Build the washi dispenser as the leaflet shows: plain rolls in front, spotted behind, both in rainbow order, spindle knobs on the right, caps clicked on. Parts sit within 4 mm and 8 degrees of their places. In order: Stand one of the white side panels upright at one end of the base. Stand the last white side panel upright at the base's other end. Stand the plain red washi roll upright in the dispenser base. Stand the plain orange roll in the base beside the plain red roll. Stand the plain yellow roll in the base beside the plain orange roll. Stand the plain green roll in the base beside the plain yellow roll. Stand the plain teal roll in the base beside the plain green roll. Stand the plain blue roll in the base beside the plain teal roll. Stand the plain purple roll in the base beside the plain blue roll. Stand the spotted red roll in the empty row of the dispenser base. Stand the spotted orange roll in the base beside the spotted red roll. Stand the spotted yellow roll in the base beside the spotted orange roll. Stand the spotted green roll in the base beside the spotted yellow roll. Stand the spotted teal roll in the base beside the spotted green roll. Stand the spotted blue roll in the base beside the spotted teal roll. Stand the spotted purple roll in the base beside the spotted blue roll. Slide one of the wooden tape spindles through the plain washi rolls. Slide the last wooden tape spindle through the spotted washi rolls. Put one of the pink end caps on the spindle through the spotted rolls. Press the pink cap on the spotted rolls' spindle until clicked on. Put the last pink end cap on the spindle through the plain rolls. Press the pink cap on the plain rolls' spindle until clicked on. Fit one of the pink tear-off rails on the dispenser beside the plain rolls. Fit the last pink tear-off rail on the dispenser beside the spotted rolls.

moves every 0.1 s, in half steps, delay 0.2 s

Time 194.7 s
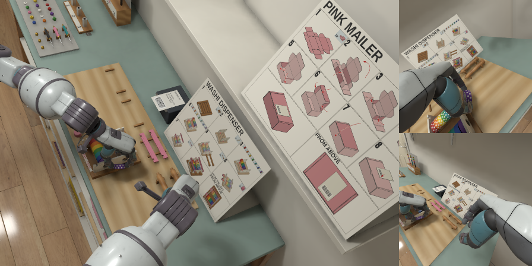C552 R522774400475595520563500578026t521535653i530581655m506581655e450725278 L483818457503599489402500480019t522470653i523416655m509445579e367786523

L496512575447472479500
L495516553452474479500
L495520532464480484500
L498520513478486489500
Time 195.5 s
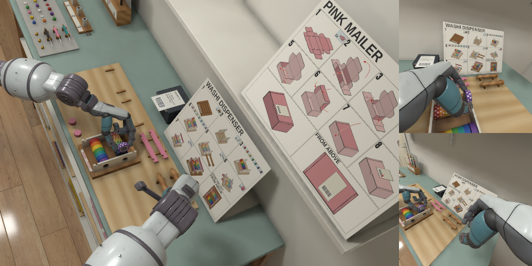C552 R523774400475595520563500578026t521535653i530581655m506581655e450725278 L483820476531576443412500452019t522470653i523416655m509445579e335800529

hold
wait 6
L500504500501498502500
L500508500501496502500
L499510498
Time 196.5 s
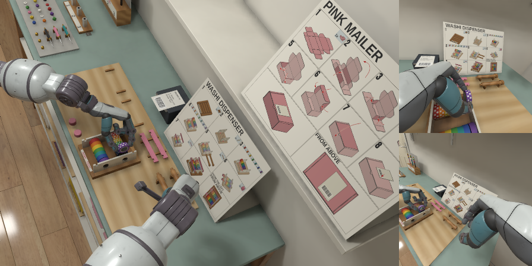C552 R522774400475595520563500578026t521535653i530581655m506581655e450725278 L483820476531576444412500452019t522470653i523416655m509445579e334801529

L501510497
L503508496
L503508496
L501510497
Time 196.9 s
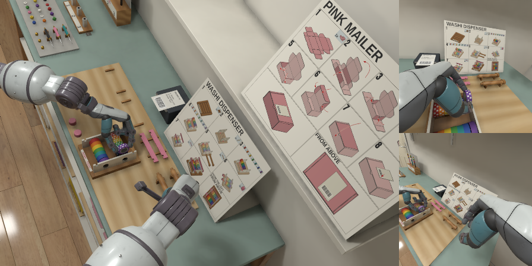C552 R522774400475595520563500578026t521535653i530581655m506581655e450725278 L483822476532577444413500450019t522470653i523416655m509445579e334802528

L500516500
L500518500
L498520501t503486498m500499500
L498526501
